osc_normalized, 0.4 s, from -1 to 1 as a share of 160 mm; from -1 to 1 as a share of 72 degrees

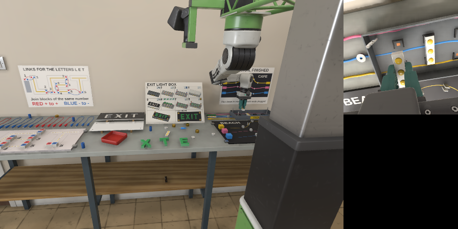R 839 -333 81, 0 0 -100, -2 -100 0, 17. Base. Camera -452 376 537, 93 -12 -36, -12 -99 2

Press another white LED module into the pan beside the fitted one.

[0.004, -0.007, -0.196, 0.000, 0.000, 0.000, 1.00, 0.000, 0.000, 0.000]
